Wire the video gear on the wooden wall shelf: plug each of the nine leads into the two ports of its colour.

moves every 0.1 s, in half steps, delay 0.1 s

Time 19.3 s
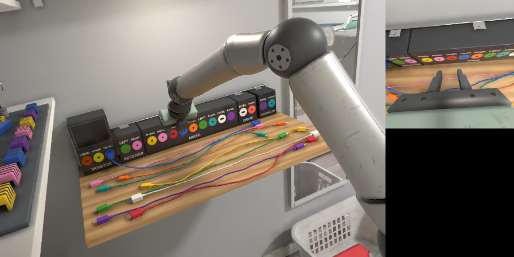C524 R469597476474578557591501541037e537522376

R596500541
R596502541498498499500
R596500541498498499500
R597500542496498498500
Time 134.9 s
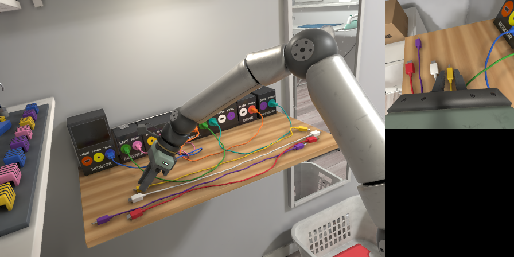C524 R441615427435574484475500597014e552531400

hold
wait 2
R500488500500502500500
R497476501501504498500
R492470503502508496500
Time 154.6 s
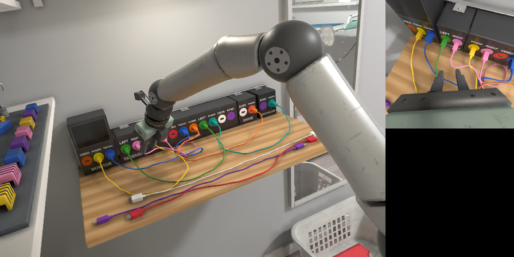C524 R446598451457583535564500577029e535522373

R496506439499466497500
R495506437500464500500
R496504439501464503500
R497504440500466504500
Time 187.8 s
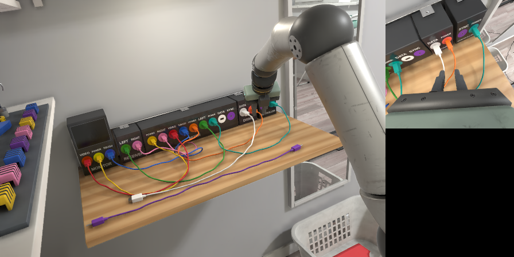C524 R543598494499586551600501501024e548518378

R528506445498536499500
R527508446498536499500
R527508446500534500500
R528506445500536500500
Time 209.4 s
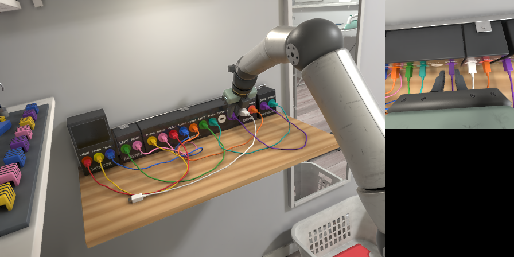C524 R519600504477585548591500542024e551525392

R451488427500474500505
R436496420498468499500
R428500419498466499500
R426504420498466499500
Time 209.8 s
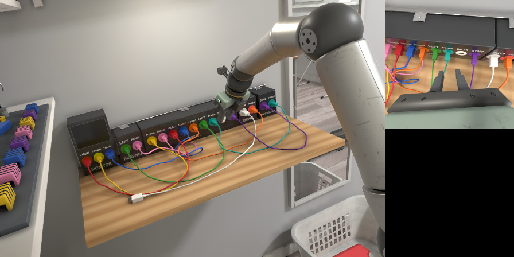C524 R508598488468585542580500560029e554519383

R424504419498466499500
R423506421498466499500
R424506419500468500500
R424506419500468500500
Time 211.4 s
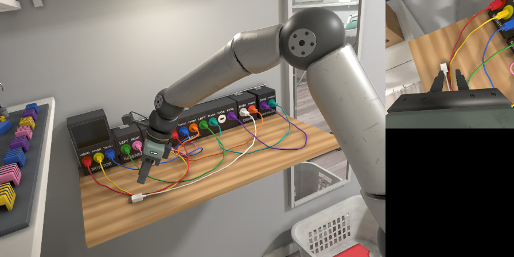C524 R444605419450586495490500599029e543519375

R483526479500480500500
R491514490500490500500
hold
hold
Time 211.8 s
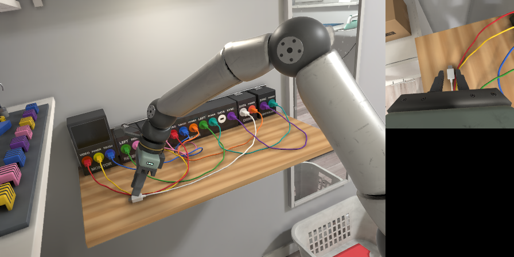C524 R440609415451587489477500597029e539522378

hold
hold
R500506500500500500496
R500514500
R499520502
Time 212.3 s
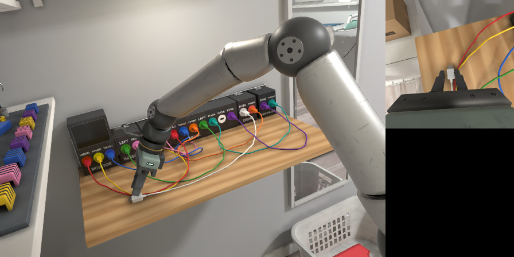C524 R440610415451586489477500597025e539522378

R499520502
R500518500
R500514500
R500508500
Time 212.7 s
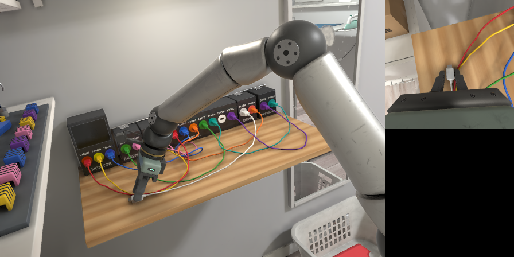C524 R440614415451587489477500597025e538523380

hold
hold
R500500500500500500475
hold
hold
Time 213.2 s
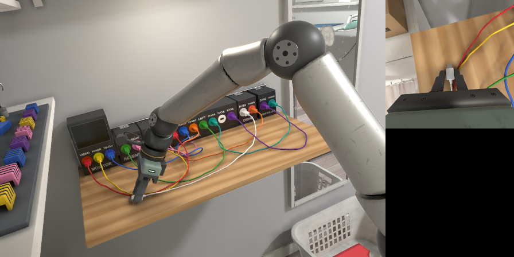C524 R440615415451587489477500597020e538524380

hold
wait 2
R502488501
R505476504500502500500
R514462513500508500500
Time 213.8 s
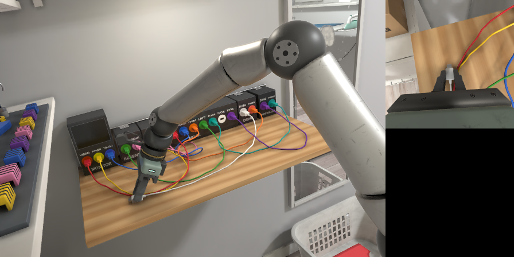C524 R440614415451587489477500597019e538523380

R525454524500516500500
R542456540500524500500
R553462553500530500500
R564474563500534500500
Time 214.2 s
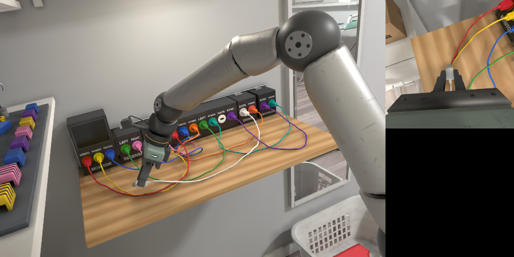C524 R446605420450586494489500599019e543519376

R571486568500536500500
R572492570500536500500
R574496571500536500500
R574496571500534500500
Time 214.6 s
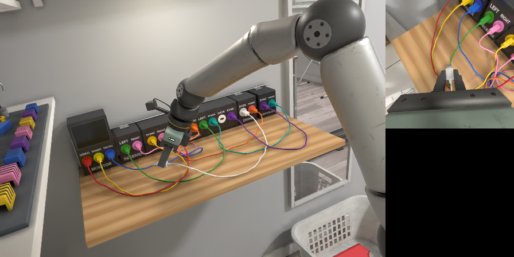C524 R461601435450586508516500599019e550516373

R576496572501534498500
R576496572501536498500
R574494571500536500500
R576496572500536500500
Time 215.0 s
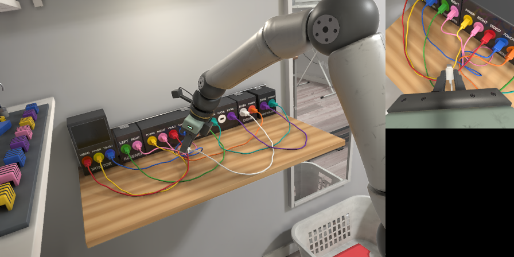C524 R477600451454586521541500591019e554514372

R576496572500536500500
R574496571500536500500
R576496572500534500500
R577496570501534498500
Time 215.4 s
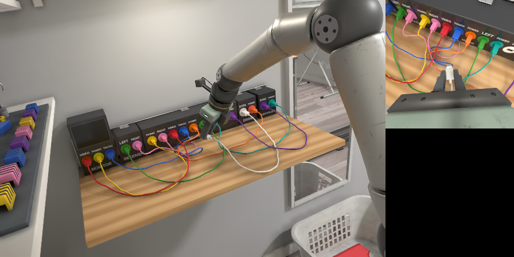C524 R494599467461586532565501576019e556515374

R575496569501536498500
R566504565500536500500
R554514561500534500500
R536520553500530500500
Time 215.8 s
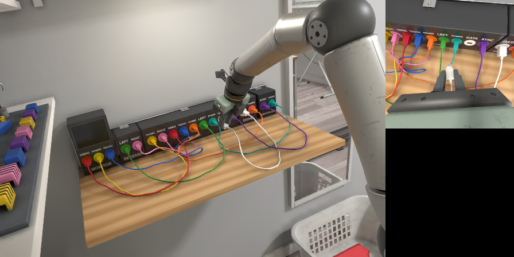C524 R510599482472587541583501556019e556517378

R519522543500524500500
R505516533501514498500
R499508523503506499500
R497502512
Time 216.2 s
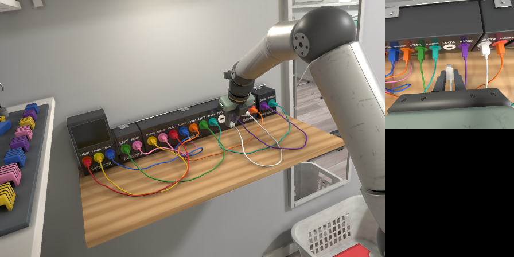C524 R515603492480587545591500541019e551520384

hold
hold
hold
hold
R497502507
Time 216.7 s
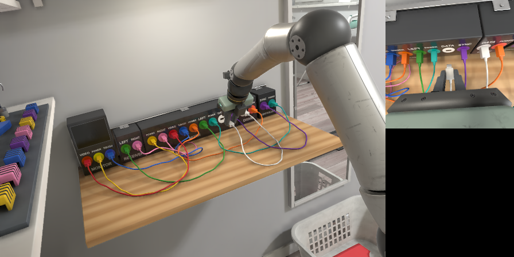C524 R515603494480586546592500540019e550521385

R493502517
R491502527
R488498532
R487500531
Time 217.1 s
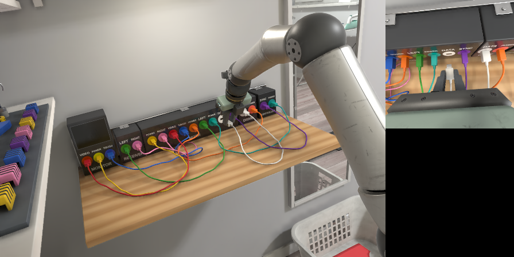C524 R514603497480586546592500540019e549523388

R488500528
R491500522
R492500518
R494498515
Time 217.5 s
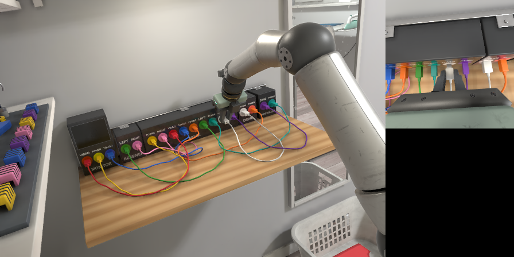C524 R511604503480587546592500540019e547527392

R494500515
hold
hold
hold
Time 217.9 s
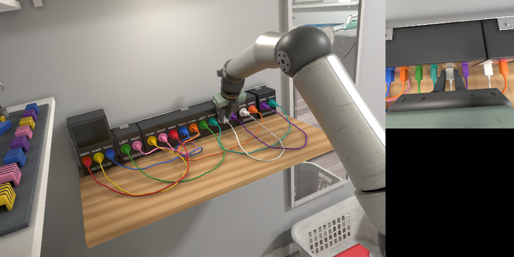C524 R511603504481587545592500540019e547528394

R492500514
R490500518
R489500521506500502500
R491502520
R491504520509500504500
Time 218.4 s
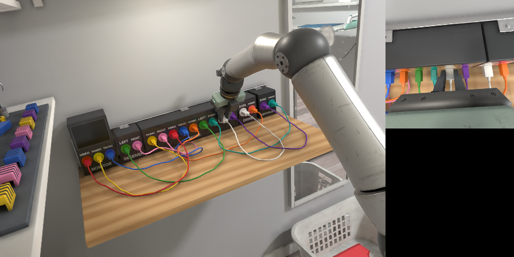C524 R510603505481587545592500540019e546529395

R491504520511500505500
hold
hold
R493502510507500503500
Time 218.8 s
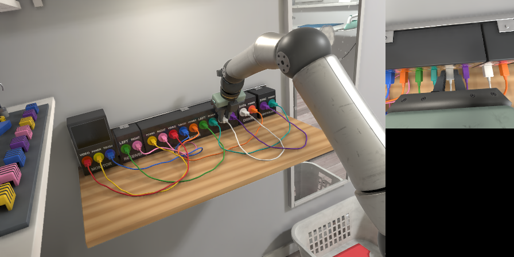C524 R510603505480586546592500540019e546529395

R496500505507500503510
R497500503
hold
hold
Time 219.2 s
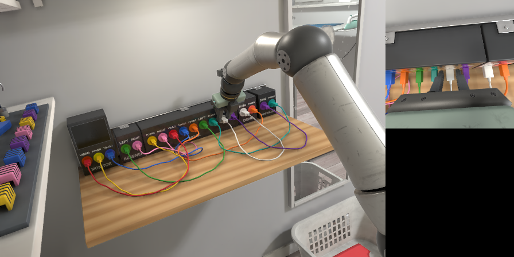C524 R510603505479585548592500540029e547528394

R501498498
R503492493
R504486485
R505480469
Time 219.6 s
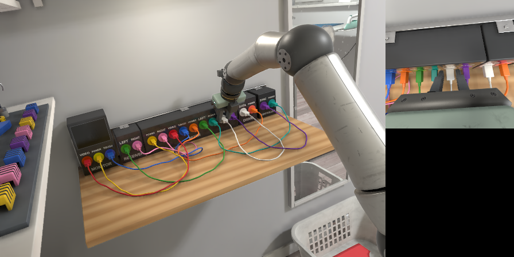C524 R510603505479585549592500539029e547527393

R501474452
R492466433
R482460420500500500511
R478450414
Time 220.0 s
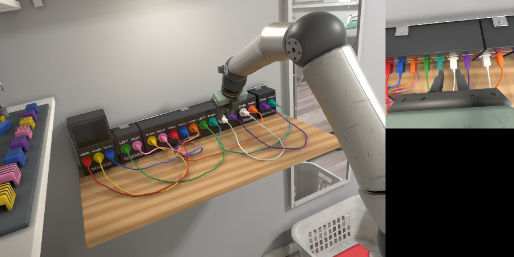C524 R510597495479585549592500540029e549521383

R477446416
R477454418
R478464425
R483478443
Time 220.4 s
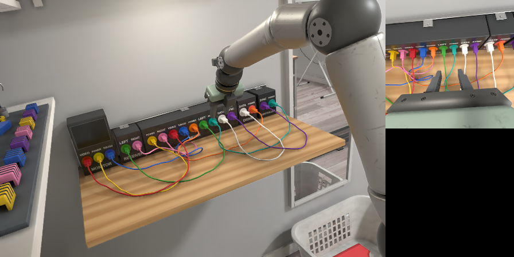C524 R505586476479584549592500540040e554513367

R490492463
R495498481
hold
hold
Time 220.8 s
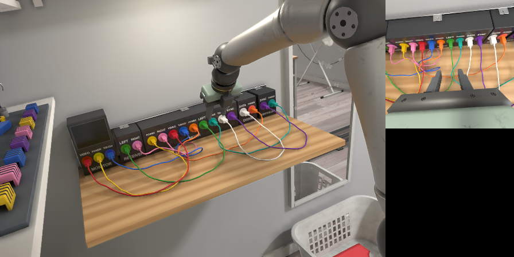C524 R502583467479584549592500540040e557511361

hold
hold
hold
hold
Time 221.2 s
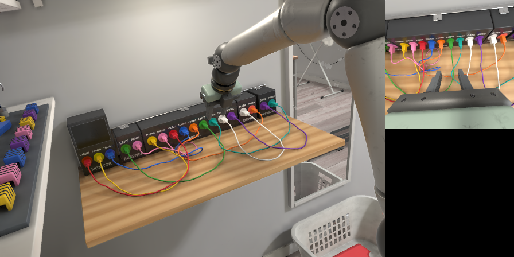C524 R502583467479585549592500540040e557511361

hold
hold
hold
hold
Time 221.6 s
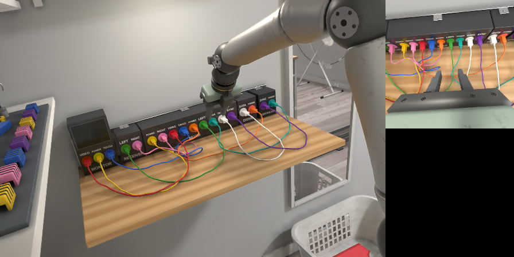C524 R502583467479585549592500540040e557511361

done
